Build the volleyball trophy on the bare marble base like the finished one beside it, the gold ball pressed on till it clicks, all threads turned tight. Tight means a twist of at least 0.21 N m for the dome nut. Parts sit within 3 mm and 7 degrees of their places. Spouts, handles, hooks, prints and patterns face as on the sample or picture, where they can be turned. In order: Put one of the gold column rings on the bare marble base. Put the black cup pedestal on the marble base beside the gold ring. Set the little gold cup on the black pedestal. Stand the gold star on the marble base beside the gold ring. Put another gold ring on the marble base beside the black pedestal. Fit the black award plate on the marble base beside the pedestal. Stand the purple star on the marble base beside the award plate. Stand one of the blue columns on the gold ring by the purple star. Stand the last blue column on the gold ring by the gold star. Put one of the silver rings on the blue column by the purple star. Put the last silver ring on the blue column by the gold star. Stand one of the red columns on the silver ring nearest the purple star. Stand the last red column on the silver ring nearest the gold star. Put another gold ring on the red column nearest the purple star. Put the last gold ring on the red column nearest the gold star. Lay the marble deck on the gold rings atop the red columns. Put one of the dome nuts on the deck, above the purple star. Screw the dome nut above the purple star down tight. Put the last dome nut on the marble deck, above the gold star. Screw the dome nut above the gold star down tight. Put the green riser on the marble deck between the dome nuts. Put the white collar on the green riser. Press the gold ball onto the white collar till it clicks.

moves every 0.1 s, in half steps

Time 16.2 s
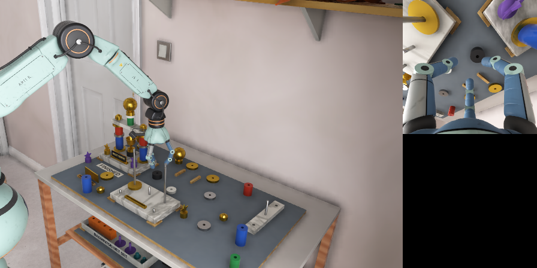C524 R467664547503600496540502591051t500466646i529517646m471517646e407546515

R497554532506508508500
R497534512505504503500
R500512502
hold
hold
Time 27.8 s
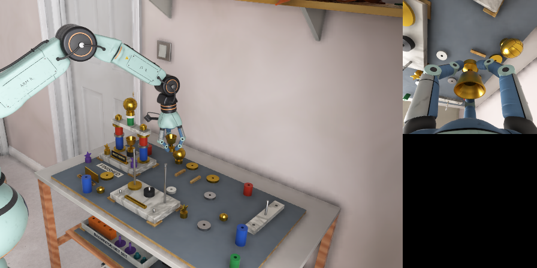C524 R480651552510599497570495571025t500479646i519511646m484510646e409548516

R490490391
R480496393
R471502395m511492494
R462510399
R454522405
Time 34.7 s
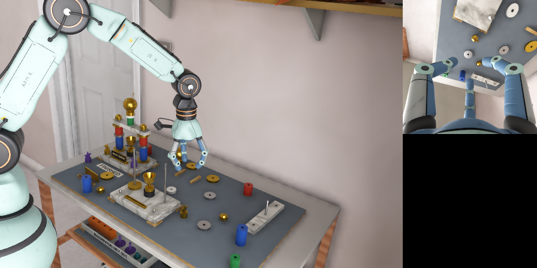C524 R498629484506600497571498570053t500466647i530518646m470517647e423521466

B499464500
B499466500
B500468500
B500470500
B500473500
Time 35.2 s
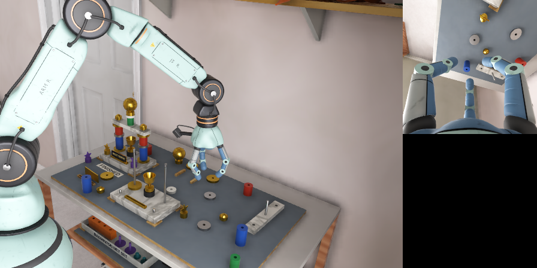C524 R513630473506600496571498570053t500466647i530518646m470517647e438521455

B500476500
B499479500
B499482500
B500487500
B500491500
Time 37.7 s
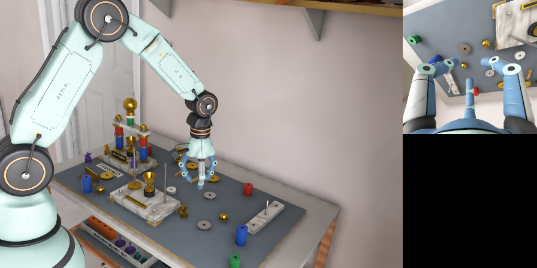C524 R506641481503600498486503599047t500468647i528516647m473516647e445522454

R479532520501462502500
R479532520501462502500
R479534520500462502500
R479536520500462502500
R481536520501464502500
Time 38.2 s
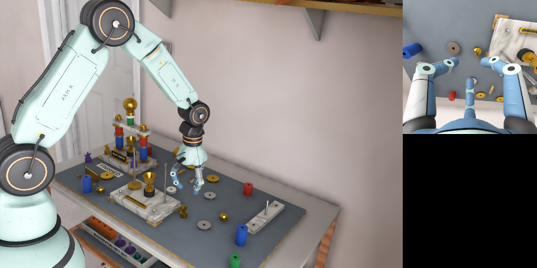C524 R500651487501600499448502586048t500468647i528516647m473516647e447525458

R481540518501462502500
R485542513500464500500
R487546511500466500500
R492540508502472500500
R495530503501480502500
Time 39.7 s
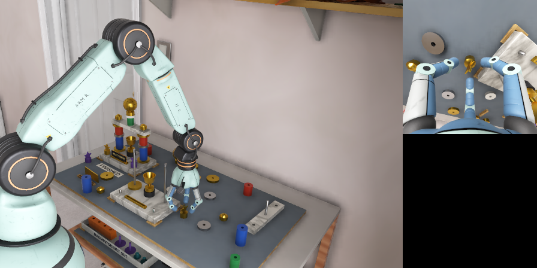C524 R496675491500600499421500561046t500469647i527516647m473516647e458538468

R498538500t500505500i495497500m504497500
R499518498t500505500i495497500m504497500
Rt500505500i495497500m504497500
R500500500t500505500i495497500m504498500
Rt500505500i495497500m504498500
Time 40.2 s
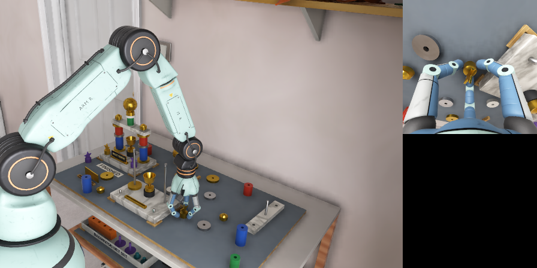C524 R496680491500600500421500561029t500478647i519511647m479511647e460541469

Rt500505500i495497500m504498500
Rt500505500i495497500m504498500
Rt500500499i499499500m505498500
Rt500504498i495496497m505497498
R500498500t500509496i488493493m510494494
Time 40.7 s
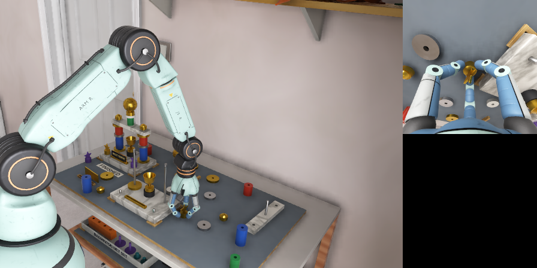C524 R496680491500600500421500561022t500481647i516509648m483510647e460541469

R499482498500502500500t500513495i484491491m513492492
R495462495500508500500t500510496i488493494m510494495
R479454483500520500500i488493494
R464454471500530500500m510495495
R450462466500536500500
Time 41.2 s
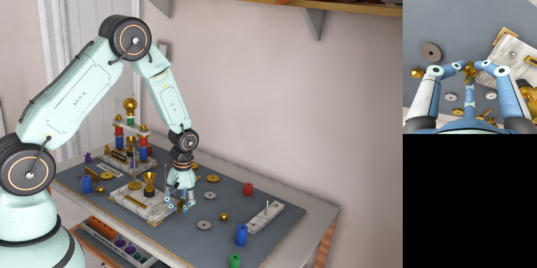C524 R492671487500600500429500571020t500482646i515509647m484509646e454533465

R443472470500538500500
R437480479500538500500t500510495i487491493m512494494
R437484489500536502500t500509496i489492494m510494495
R435486497500536502500t500510495i487491493m512493494
R436488503500536500500t500512495i485490492m513492493
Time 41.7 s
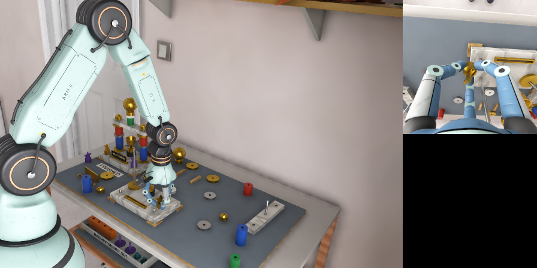C524 R475665483500600500459500591020t500482646i515509647m484509646e443524461

R434490509500536500500t500510495i487491493m512494494
R437492516500538502500t500512495i485491492m513493493
R439492523500538502500t500513494i484490491m515492492
R440492529500536502500
R443494534500536500500
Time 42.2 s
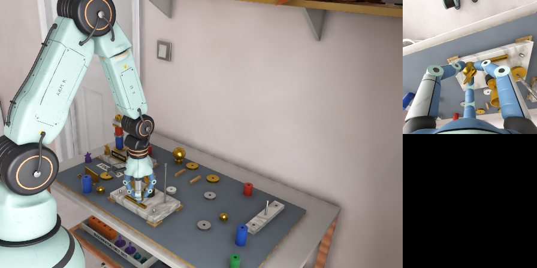C524 R459663487501600499489501599019t500482646i515509647m484509646e434520462

R448496539502538500500
R451496544501538502500
R452498546500538502500
R458502550500536500500
R461506554502538500500
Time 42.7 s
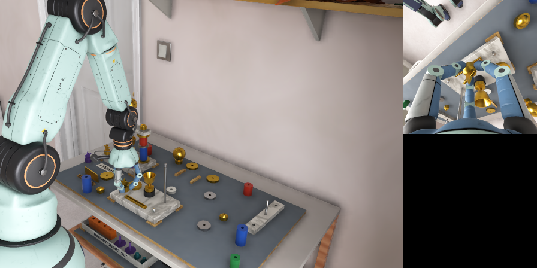C524 R444662500501600499527501596019t500482646i515509647m484509646e428521467

R466512556501538502500
R473518553501534502500
R485526540502526500500
R492530525500518500500t500511495i486491492m512493494
R497520512500510500500t500510496i488491493m510494495
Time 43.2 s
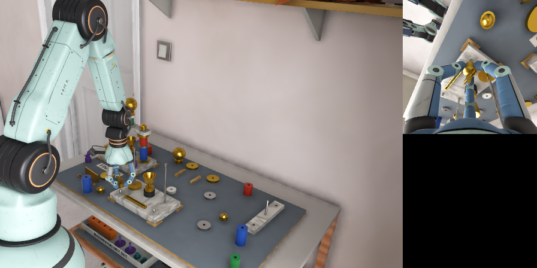C524 R438668512500600499553500585019t500482646i515509647m484509646e427526477

R500506502t500509496i489492494
R500500498502500500500m510495495
hold
hold
R500506500495500503500
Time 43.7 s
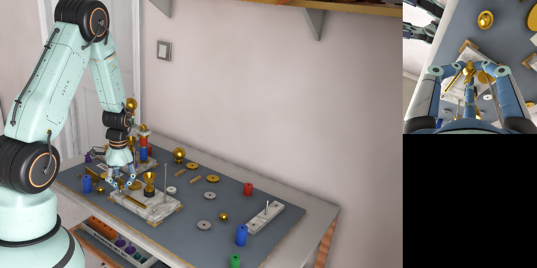C524 R438669512500600500554500584020t500482646i515509647m484509646e427527477

R500512500492500508500
R500516502
R501516502
R500516500
R500516500
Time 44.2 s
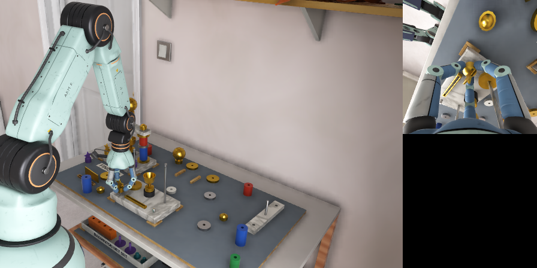C524 R438672512496600496554505584020t500482646i515509647m484509646e429530481

R500512500t500510495i488492493m510494495
Rt500511494i486491492m512493494
Rt500513494i485490491m513492493
Ri484490491m514492493
R500504500t500515493i482488489m517491491
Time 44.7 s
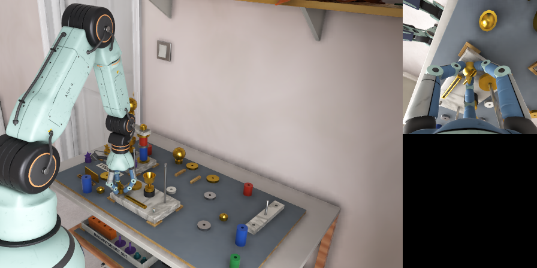C524 R438674512497600496554505584019t500482646i515508646m484509645e429531482

R500510500t500517492i480487488m519490490
R500516500i480487487m519489489
R500514500i479487487
R500510500
R500504500
R500500500
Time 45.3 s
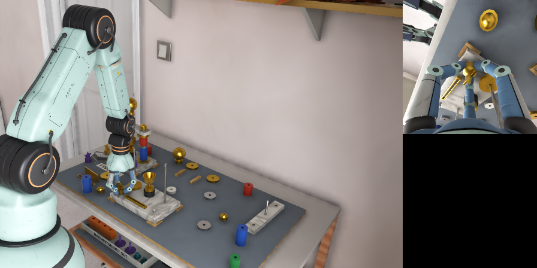C524 R438674512497600496554505584018t500482646i515508646m484508645e430532482

R500500500
hold
Rt500516492i481488489m517491491
Rt500514494i484489491m514492493
Rt500509496i489493494m509495496
R500500500498502500500t500503499i496497498m503498499
Rt500499500i501500500m499500500
R500502500500502500500t500497500i502501500m498501500
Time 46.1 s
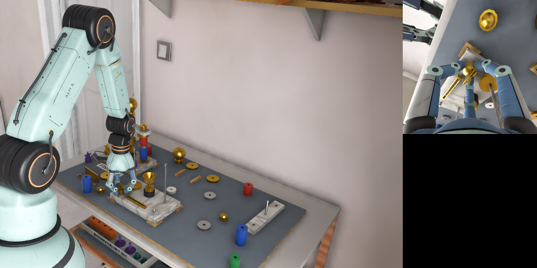C524 R438674512497600496554506584022t500481647i516509647m483509646e430532482

Rt500495500i504502500m496502500
Rt500488500i511507500m490506500
Rt500491500i510506500m491505500
Ri509505500m495504501
R500486500i506503500
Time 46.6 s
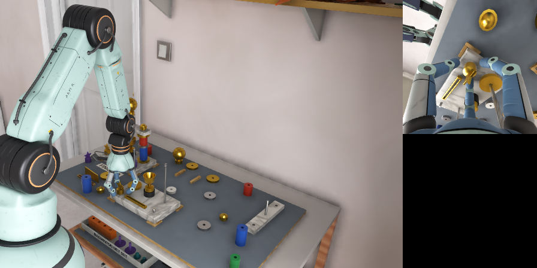C524 R438674512497600496555505583044t500470646i526515646m474514646e430532483

R500464500i504502500
R500438500500498500500i499500500
R500414500500496500500t500497500i500501500m497501500
R502400500500490500500t500487500i509506500m488506500
R505396503500486500500t500487500m489506500
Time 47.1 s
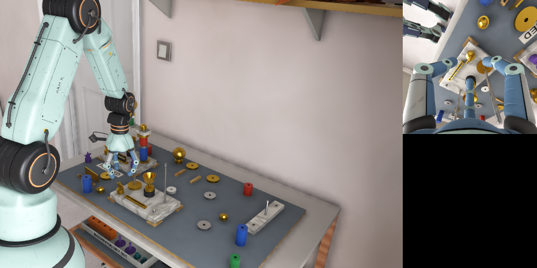C524 R439653512497600496550505586060t500462647i533519647m467518647e424521469

R516400512500484500500
R530406521500482500500
R549426538502478500500
R565452556502476500500
R575484567500474500500
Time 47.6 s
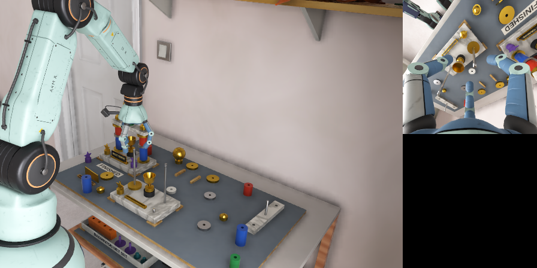C524 R451633522497600497532503595071t500456646i538522646m462521647e423516460

R578506570500472500500
R579520568502472499500
R575528567502474499500
R573534566502474499500
R572538568502474499500
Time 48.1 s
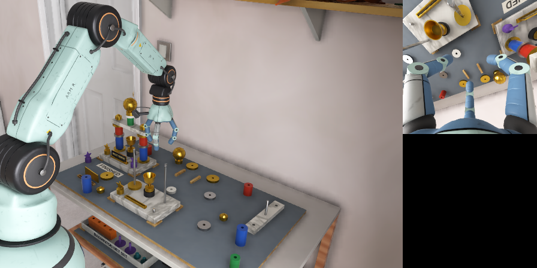C524 R472639541498600497507503600071t500456646i538522646m462521647e435529477

R572540568502474499500
R571542566503474497500
R571548566505472497500
R571550566504472499500
R569554565502474499500
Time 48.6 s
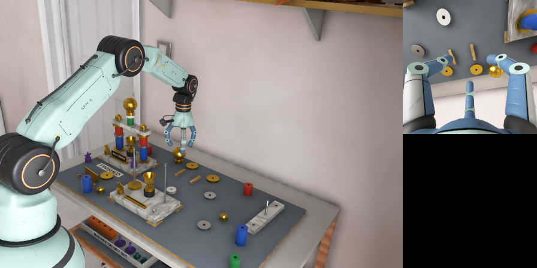C524 R490650557499600498484502599071t500456646i538522646m462521647e447551492

R566558562503476497500
R557568556503476497500
R547576546502478499500
R532574532502484499500
R515560516502490499500
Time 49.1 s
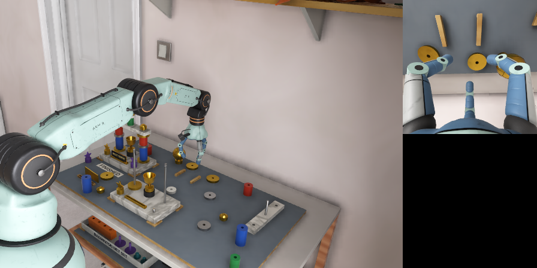C524 R504670570500600499464501593071t500456646i538522646m462521647e456584501

R503534505502494499500
R500514500
hold
hold
R500516500
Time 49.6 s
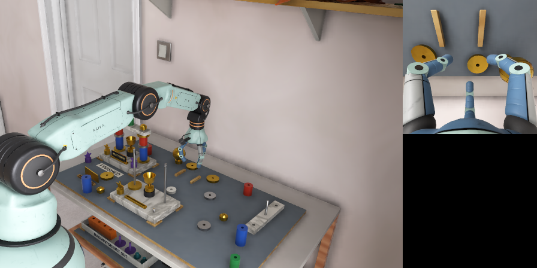C524 R504673570500600500462500592071t500456646i538522646m462521647e456587502

R500532500
R500540500
R500534500t500506500i495497500m506497500
R500522500t500512500i490494500m511494500
R500510500t500512500i490494500m511494500
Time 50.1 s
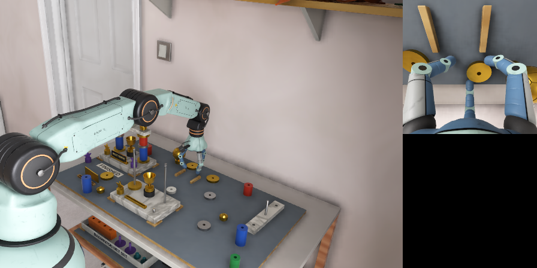C524 R504681570500600500462500592057t500465647i532519647m468518647e456592502

Rt500502500i498498500m503498499
Rt500501499i495498499m507496498
Rt500504498i491496497m512494496
Rt500507498i489495497m513493496
Ri489495497
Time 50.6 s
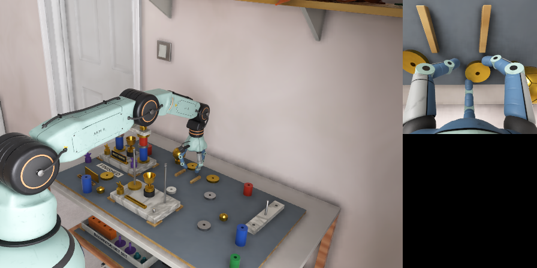C524 R504681570500600500462500592049t500472645i531516646m469514646e456592502

Rt500502499
hold
hold
R500502500t500499500i490496497m511498497
R500498500t500498501i492497498m509499498
R500482498t500497501i493498498m508499498
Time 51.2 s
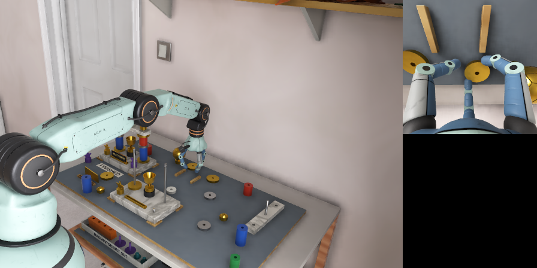C524 R504681570500600500462500592048t500472644i531514646m470513646e456593502

R499460496500498500500i493500499m507500499
R494438480500492500500
R489426460500488500500t500499500i494500499
R483424441500486500500t500499501i494500499m506500499
R480432428498486500500
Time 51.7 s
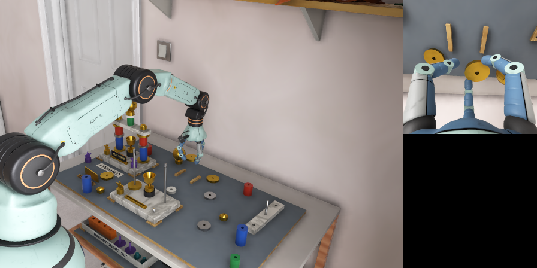C524 R502665563500600500455500589050t500469645i532515646m469514646e455569497

R475438420498484500500t500499500
R474444418500484502500
R476446416500484502500
R477446415498484501500
R475448414498482501500i495500499
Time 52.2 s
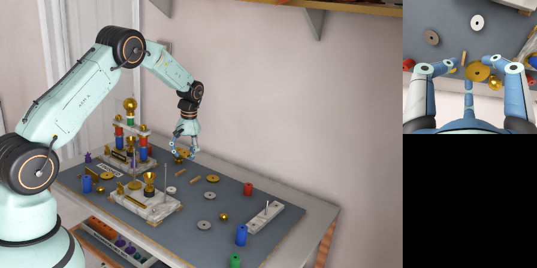C524 R495649540500600501442500581051t500468645i532515646m469514646e448541482

R475450414498482500500
R475450414498482500500
R475452414498484501500
R477454413498484501500
R476456410498482501500
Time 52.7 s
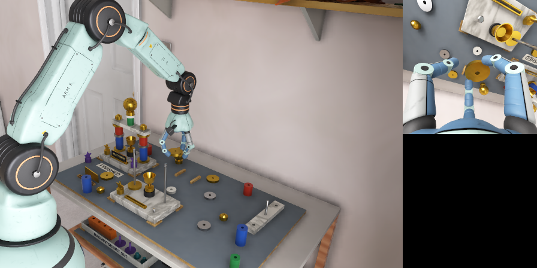C524 R488636516501600500429500571051t500468645i532515646m470515646e438523464

R473464412498482501500
R476478416498484501500
R485502441498488500500
R491520467498492500500
R497518487
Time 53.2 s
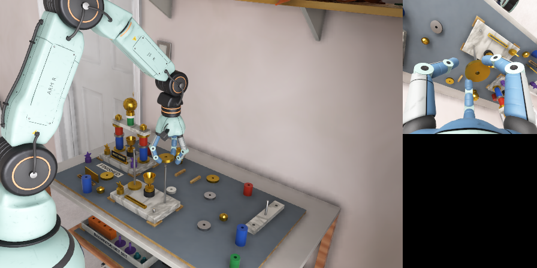C524 R483632498501600500421500561051t500468645i532515646m470515646e431516453

hold
hold
hold
hold
hold
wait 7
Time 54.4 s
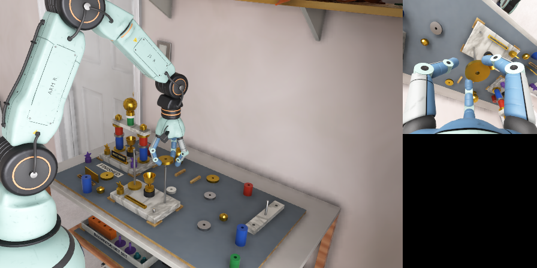C524 R483634497500600499421501561051t500468645i532515646m470515646e431516453

R500506502
R500512502
R500514502
R500514500
hold
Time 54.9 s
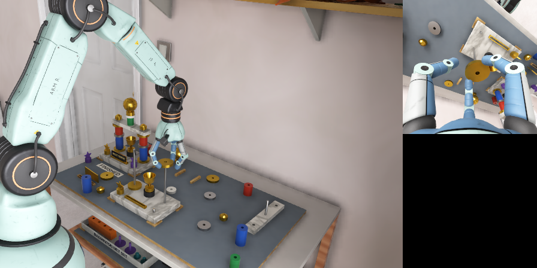C524 R483637498500600499420501561051t500468645i532515646m470515646e432517455

hold
R500500500
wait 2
R502510500503500503500
R502526499504500507500
R503542497509500512500
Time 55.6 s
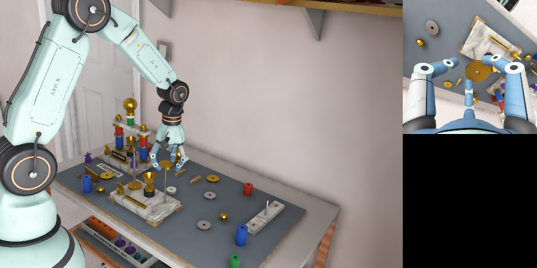C524 R483639497498600501421498561051t500468645i532515646m470515646e435518456

R504554499516500520500
R503560497519500525500
R503560497519500525500
R502560499519500523500
R502560499518500521500
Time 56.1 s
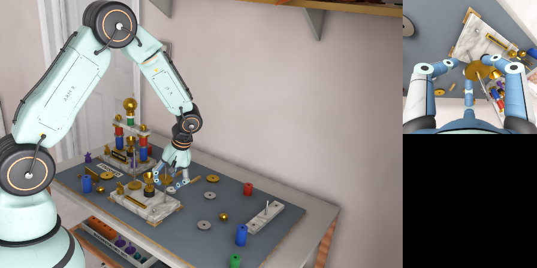C524 R483653497479597515423474559051t500468645i532515646m470515646e450527460

R502560499511500513500
R500558500505500505500
R498558500
R500554500
R500544500
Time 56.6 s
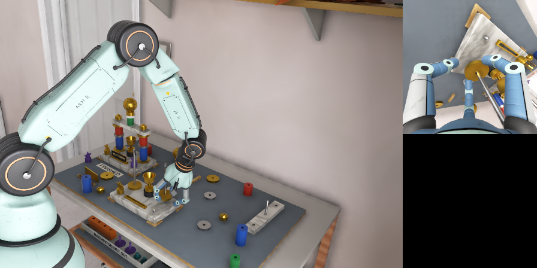C524 R483671497471593522426463556051t500468645i532515646m470514646e461538464

R500532500
R498518500
hold
hold
R500500500
Rm505500499
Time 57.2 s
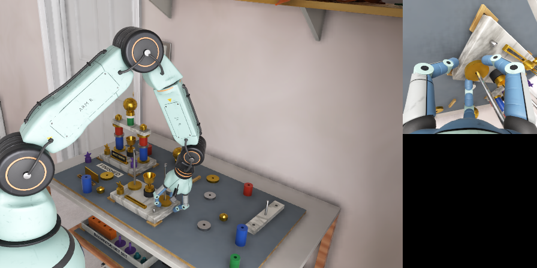C524 R483675497471593522426463556051t500468645i532515646m470514646e463541465

R500500500500502500500t500497501i497502500m502502500
Rt500493501i501504500m498504500
Rt500491501i503505500m495506500
Ri503505500m495505500
hold
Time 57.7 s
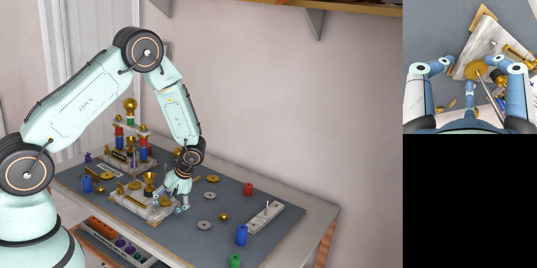C524 R483675497471593522426463557063t500460646i534520646m466520646e463541465

Ri501501500
R500496500
R500478500
R500454500
R500424500
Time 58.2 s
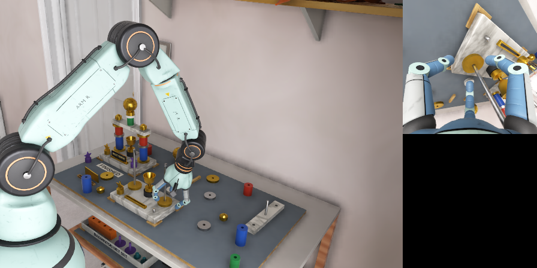C524 R483668497471593523426464557066t500459646i535521646m464521646e460537464

R502402500500496500500t500507500i494496500m506497500
R507394497501488496500t500511500i490494500m510494500
R514392495502482492500t500512500i490494500m510494500
R517394496502480490500t500511500i490494500m510494500
R508402502502478492500t500510500i491495500m510495500
